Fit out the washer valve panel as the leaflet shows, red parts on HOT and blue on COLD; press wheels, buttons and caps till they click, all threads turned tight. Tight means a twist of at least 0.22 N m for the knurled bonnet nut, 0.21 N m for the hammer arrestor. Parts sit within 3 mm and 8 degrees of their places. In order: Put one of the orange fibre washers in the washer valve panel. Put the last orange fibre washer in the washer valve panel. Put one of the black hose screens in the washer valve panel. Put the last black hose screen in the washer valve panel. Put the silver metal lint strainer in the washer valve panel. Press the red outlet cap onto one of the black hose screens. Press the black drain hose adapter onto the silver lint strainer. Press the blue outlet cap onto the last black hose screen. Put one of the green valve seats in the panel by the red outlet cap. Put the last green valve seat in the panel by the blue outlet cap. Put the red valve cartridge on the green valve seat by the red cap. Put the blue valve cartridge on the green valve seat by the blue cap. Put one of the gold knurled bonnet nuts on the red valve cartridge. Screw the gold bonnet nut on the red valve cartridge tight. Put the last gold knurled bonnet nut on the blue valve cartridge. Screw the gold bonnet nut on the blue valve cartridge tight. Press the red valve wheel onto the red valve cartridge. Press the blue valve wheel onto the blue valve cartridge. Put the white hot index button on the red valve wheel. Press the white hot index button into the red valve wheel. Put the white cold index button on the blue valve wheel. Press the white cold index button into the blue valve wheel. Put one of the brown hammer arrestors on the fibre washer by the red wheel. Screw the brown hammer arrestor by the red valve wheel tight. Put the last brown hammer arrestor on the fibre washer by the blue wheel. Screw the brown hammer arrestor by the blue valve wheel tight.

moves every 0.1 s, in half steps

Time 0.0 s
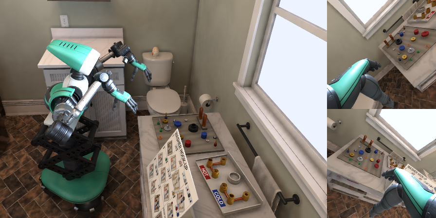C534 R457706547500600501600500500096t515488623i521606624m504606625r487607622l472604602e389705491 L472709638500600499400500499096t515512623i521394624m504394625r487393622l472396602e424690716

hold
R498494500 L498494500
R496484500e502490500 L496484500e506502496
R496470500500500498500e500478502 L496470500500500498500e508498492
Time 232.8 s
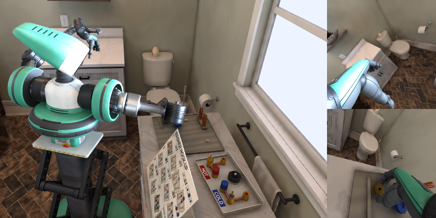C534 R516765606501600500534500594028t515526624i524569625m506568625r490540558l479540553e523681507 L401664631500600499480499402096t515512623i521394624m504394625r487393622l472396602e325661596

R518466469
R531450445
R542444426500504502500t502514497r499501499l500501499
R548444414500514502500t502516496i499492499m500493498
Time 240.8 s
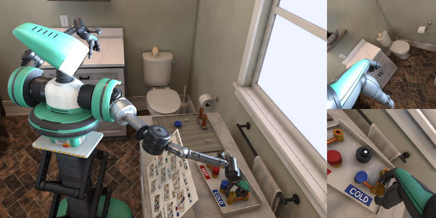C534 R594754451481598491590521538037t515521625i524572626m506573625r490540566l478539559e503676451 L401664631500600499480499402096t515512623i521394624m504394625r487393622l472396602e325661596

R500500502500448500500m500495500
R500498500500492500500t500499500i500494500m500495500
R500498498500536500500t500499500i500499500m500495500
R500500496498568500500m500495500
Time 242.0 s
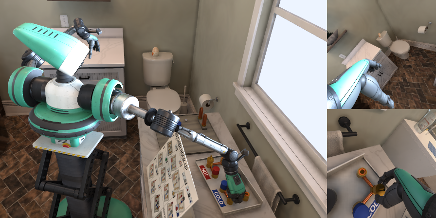C534 R595754451491598518544520412029t515524624i525568625m506568625r490540561l479540555e511661459 L401664631500600499480499402096t515512623i521394624m504394625r487393622l472396602e325661596

R494500500498606500500t501511498l500501498
R494500502498594500500t501513497i498492498r500501497l500501498
R496500502500572500500t500514497l500501498
Rt500507499i499496499m500497499r500500499l500500499
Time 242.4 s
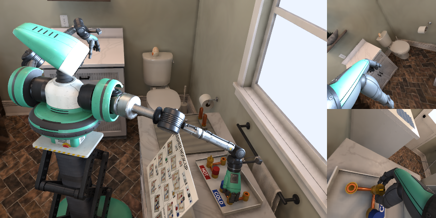C534 R594754450504598519485520403029t515524624i524567625m506568625r490541558l478541553e517666470 L401664631500600499480499402096t515512623i521394624m504394625r487393622l472396602e325661596

R498500502500486500500t499500500i501500500m500501500r500499501l500499501
R500500500500444502500t500499500i500501500
R502500500502414502500t500498500i500502500m500502500
R506500502502398500500t500498500i500502500m500502500
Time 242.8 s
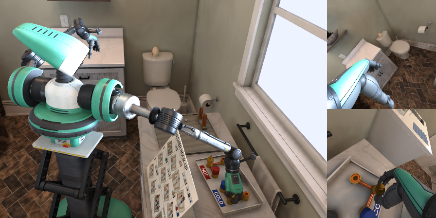C534 R594754450493598519529520406034t516521624i525570626m506570625r491540559l478540554e514663465 L401664631500600499480499402096t515512623i521394624m504394625r487393622l472396602e325661596

R506498502502394500500t500498500i500502500m500503500
R504498504502394500500t500497500i500503500m500503500
R504498504500394500500t500499500i500502500
R504498504500398498500i500503500m500502500r500500502l500500502
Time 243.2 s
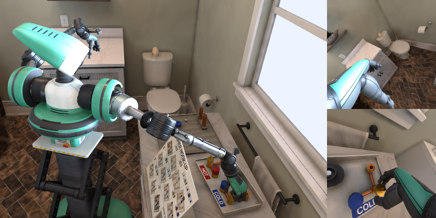C534 R594754451481598508587521455039t516519624i525573626m506573625r491540559l478540554e507662455 L401664631500600499480499402096t515512623i521394624m504394625r487393622l472396602e325661596

R502498502502404498500t499500500i499501500r500500503l501499502
R502498502502408500500r500500504l501498503
R500498502500408500500r500501503l501499503
R500500504500410500500t500503500i500497500m500497500r499500504l500500504e500566510
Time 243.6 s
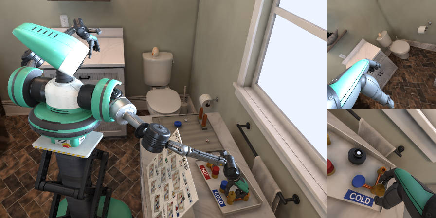C534 R594754451480598494595521521040t515519624i524574626m506574625r491540563l479538557e503673450 L401664631500600499480499402096t515512623i521394624m504394625r487393622l472396602e325661596

R500500502500422498500t500506500i500494500m500495500
R498500502500440498500i500494500m500495500
R498500500498464500500t500500499i500494500m500495500r500500501
Rt500501500i500498500m500499500
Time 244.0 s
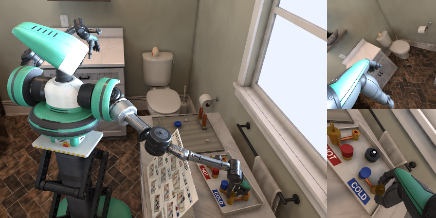C534 R594754451483598487581521555032t515522624i524568626m506569626r490540566l479539560e505680454 L401664631500600499480499402096t515512623i521394624m504394625r487393622l472396602e324660596

R500498500500498500500t500507499i499496499m500497499r500500499l500500499
Rt501514497i499495498m500496498r500500497l501500497
R498498500500502500500t501517496i499493498m500494497
R500500498500520500500t501515497r500500497
